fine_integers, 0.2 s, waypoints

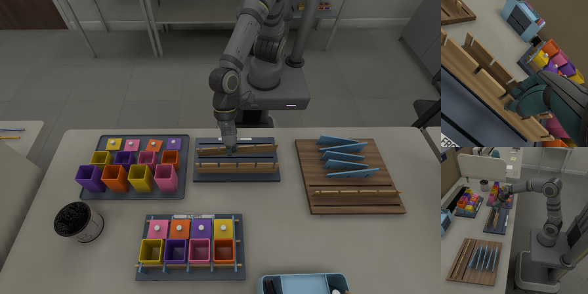R 468 -154 85, -13 4 -99, 99 2 -13, 0, tips 13 34 104, 21 45 106, 6 45 105. Base. Camera 866 -182 694, -55 -1 -83, 0 100 -1
46761,-15392,8489,-21150,-21544,865,0,1302,3440,10433,2078,4486,10591,581,4536,10479,0,0,0

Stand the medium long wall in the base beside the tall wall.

46789,-15292,8318,-21165,-21546,885,0,2092,7682,7239,1293,2027,9155,350,2657,9227,11,12,-2
